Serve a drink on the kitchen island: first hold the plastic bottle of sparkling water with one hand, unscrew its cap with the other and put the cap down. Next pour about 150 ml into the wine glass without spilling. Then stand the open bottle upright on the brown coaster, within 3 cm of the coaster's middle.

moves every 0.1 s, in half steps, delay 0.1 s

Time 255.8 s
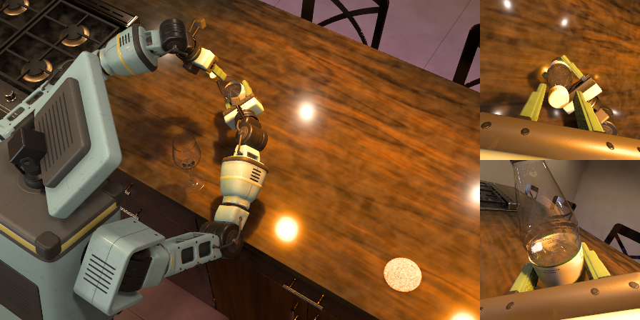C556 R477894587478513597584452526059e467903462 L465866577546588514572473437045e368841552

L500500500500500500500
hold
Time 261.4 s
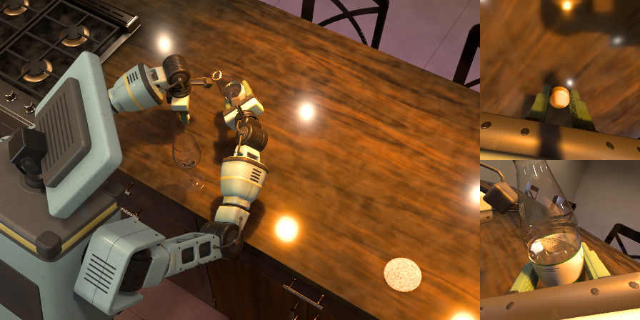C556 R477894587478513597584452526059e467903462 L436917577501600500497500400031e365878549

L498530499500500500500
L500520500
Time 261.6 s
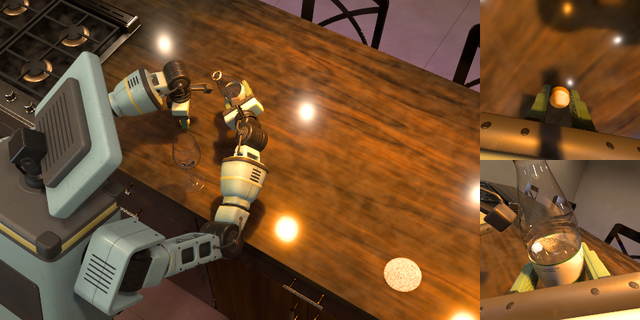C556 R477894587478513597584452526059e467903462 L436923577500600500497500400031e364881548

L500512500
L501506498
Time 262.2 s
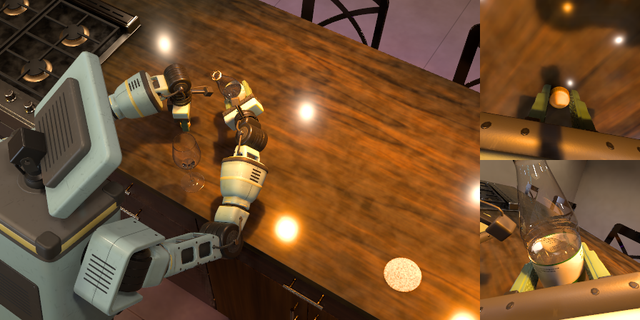C556 R477894587478513597584452526059e467903462 L436924577500600500497500400031e365881548

hold
hold
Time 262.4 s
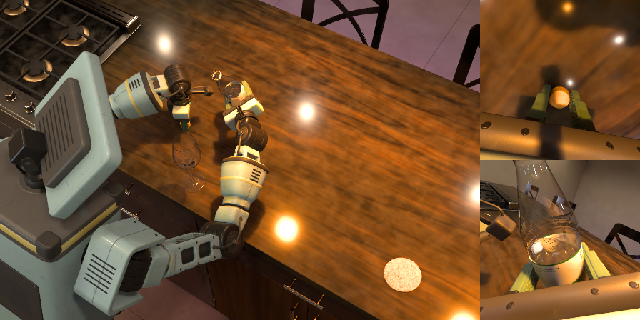C556 R477894587478513597584452526059e467903462 L436924577500600500497500400031e365881548

R499494489499500502500 L500500500500500500516
R501488477499500504500 L500500500500500500525
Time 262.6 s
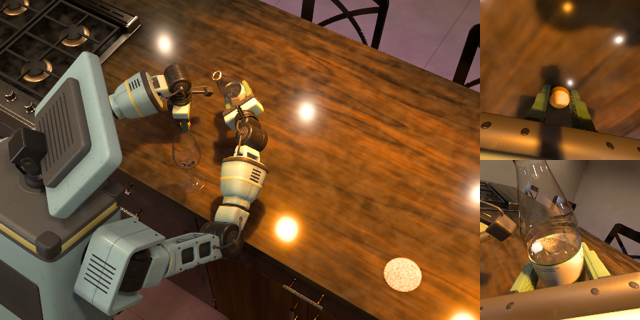C556 R477894587478513597584452526059e467903462 L436924577500600500497500400031e365881548

R503486463498498508500
R503484455497498510500 L500498500500500500508
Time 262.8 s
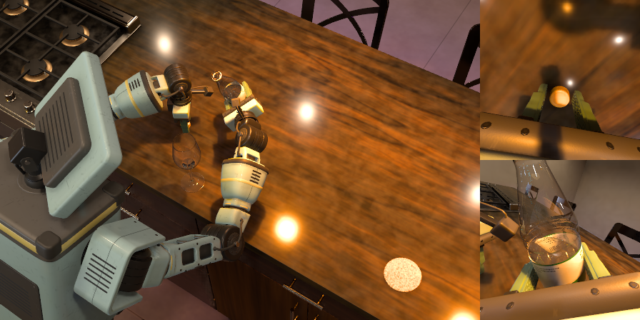C556 R477892584478514597585454526059e469904458 L436924577500600500497500400055e365881548

R506480445499498496500 L500486500
R508476440506496479500 L499470502
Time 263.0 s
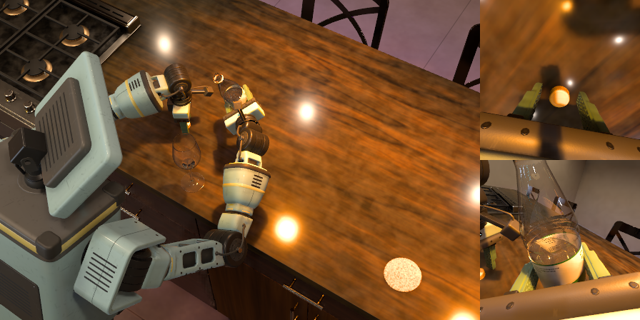C556 R477891580477514596586457527059e470905455 L436924577500600500497500400057e365881548

R507470433509496471500 L502456507507500492500
R505466428509496469500 L506448514513500483503
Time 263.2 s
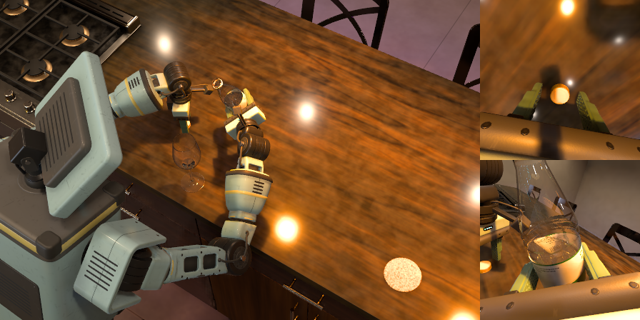C556 R478889573477514596582450527059e473906449 L436921577500600500497500400057e365880548

R502458423511496470500 L506440523518500480500
R498454422511496470500 L505434531521498477500
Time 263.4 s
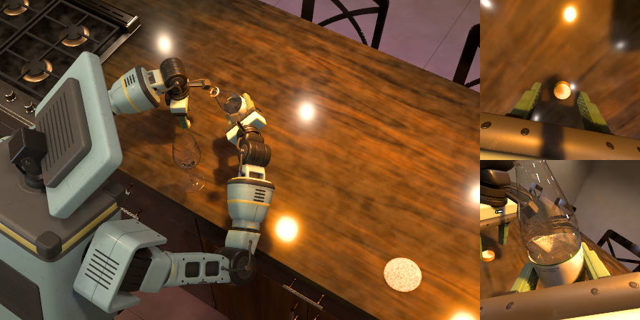C556 R479885565477513596576440526059e476906442 L436916578506600505497505400060e362880550

R493454425511496470500 L507430538522500475500
R488456430513496470500e514496439 L508430544522500475503
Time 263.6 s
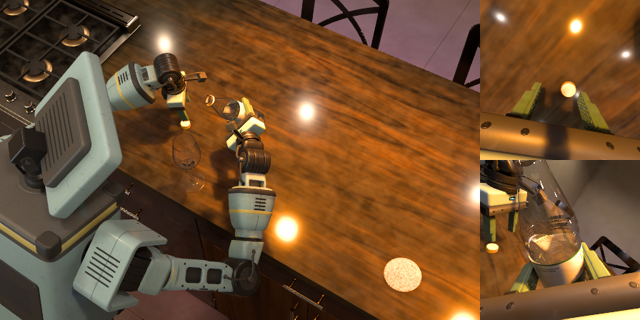C556 R479880557478512597568431524059e479906434 L437908582515598513498514401060e359880553

R484464443512496472500 L509428555523500473500
R483476459510498474500 L507432559522500475500
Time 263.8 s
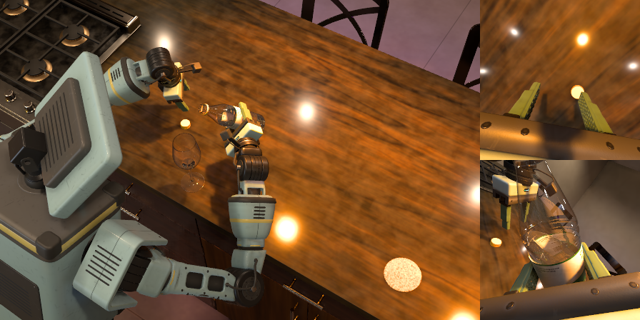C556 R477876549478510597560423522059e480905428 L438901586524595521500522402063e356879555

R485486475509500476500 L507440554519500479500
R488494486508500481500 L505450547516500482503
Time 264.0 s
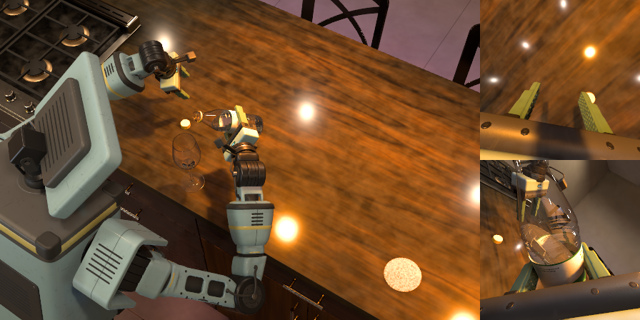C556 R475873544478509597551416519059e481905423 L439893593533590529502530405063e354877557

R492498493506500487500 L503462539512500487500
R495500496505498491500 L502472528509500490500
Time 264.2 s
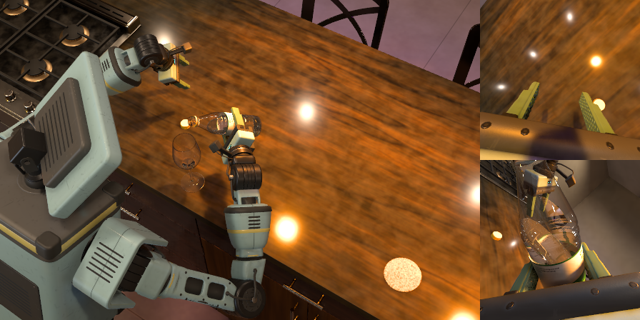C556 R474872542479508597545412517059e481905421 L439887598539585535505536407066e352875559

R496500499502498494500 L502486515
hold
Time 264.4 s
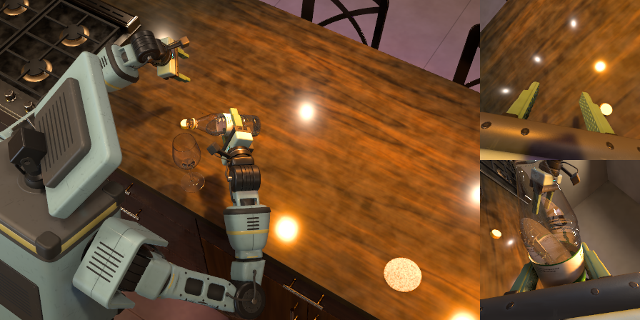C556 R473872542478507597542411515059e481905420 L439884601542583537506539408066e351874560

hold
hold
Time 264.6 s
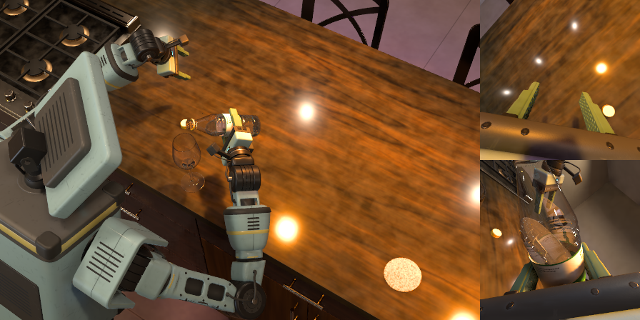C556 R473872542478507597541410516059e481905420 L440884602542582538506539408066e351874560

R504494499505502489500
R506488500509502478500
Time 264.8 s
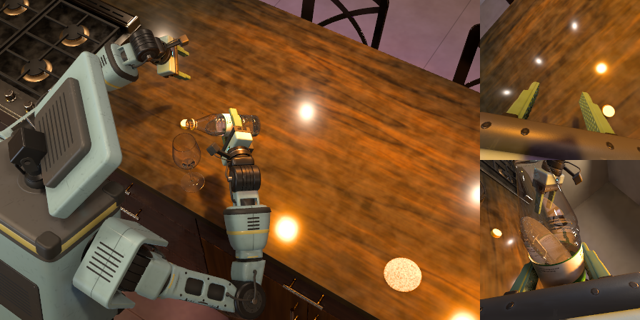C556 R473872542478507597541410516059e481905420 L440884602542582538506539408066e351874560

R507490498510500474500
R506492495510500474500
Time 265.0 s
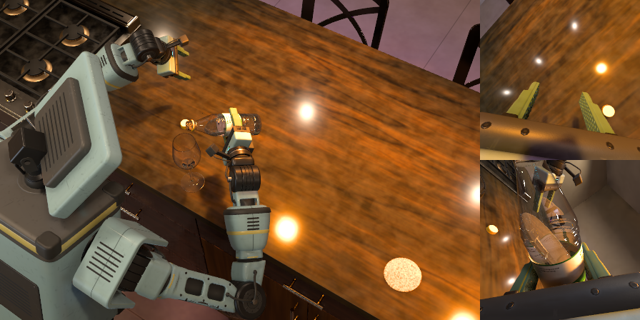C556 R474871542480505598534407512059e482904420 L440884602542582538506539408066e351874560

R505492497509500476500
R502490499509500478500
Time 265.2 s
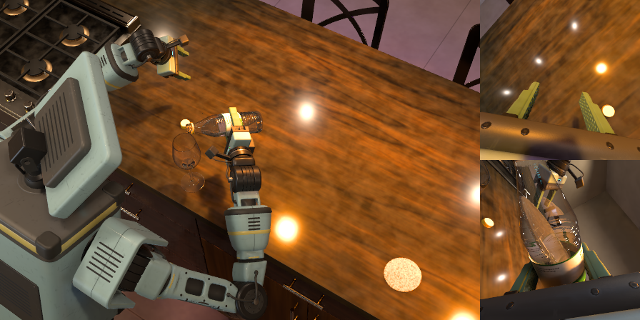C556 R474871541480504598524403509059e482903419 L440884602542582538506539408066e351874560

R502490499507500485500
R501492498503500490500
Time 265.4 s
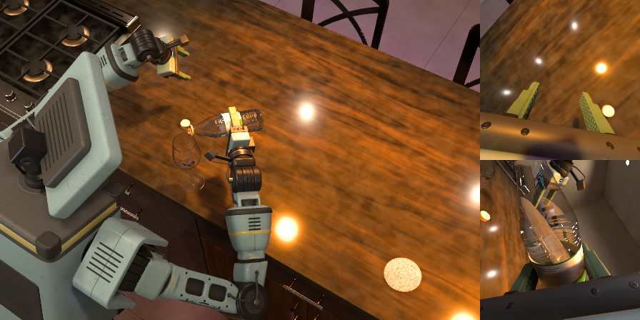C556 R475870541480502598516401505059e483903418 L440884602542582538506539408066e351874560

R498492499502500494500
R498492499502500494500
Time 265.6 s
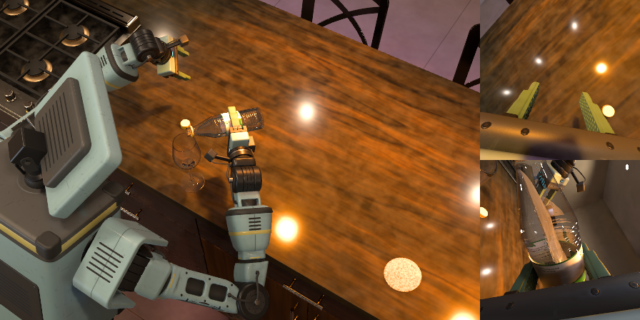C556 R475869541480502598512401504059e484902418 L440884602542582538506539408066e351874560

R500494500502500494500
R500494500501500496500
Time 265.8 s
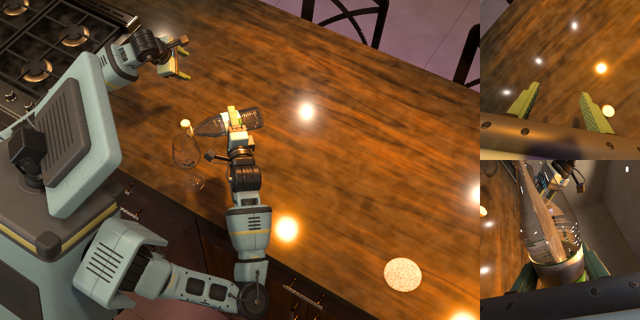C556 R475868541480502598510401504059e484902418 L440884602542582538506539408066e351874560

R500496500501500498500
hold
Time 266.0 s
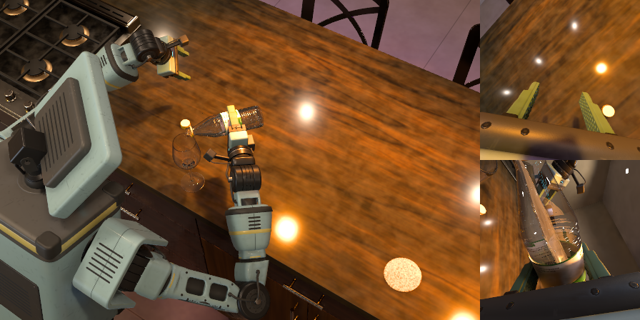C556 R475868541481501598509400503059e484902418 L440884602542582538506539408066e351874560

hold
R500498500501500498500
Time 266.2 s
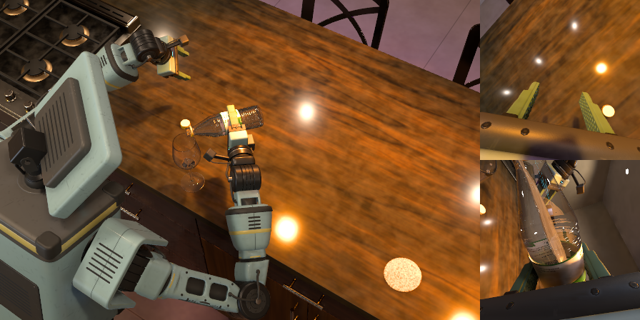C556 R475867541480501598508400503059e484901418 L440884602542582538506539408066e351874560

hold
hold
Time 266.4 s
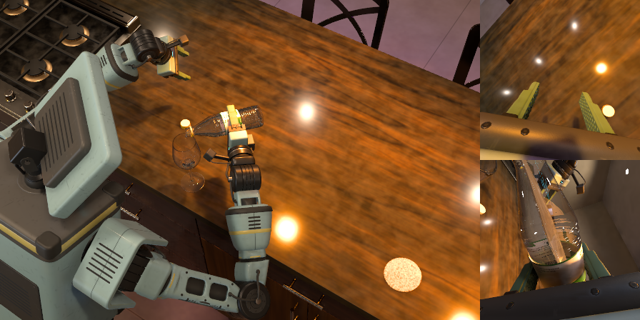C556 R475867541480501598508400503059e484901418 L440884602542582538506539408066e351874560

hold
hold
